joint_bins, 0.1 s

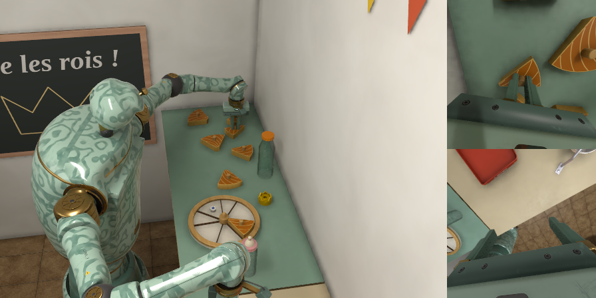R joints 107 63 -78 89 -138 134 157, 522 -409 251, 0 0 -100, 0 -100 0, 110. L joints 53 79 -50 58 -121 94 51, 407 685 40, -1 1 -100, -98 -22 1, 14. Torso joints 242. Base. Camera 602 -1085 1293, -11 78 -61, 99 14 1

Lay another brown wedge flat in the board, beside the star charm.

128 128 128 128 128 128 128 255 129 129 128 129 128 129 128 0 128 128 128 128
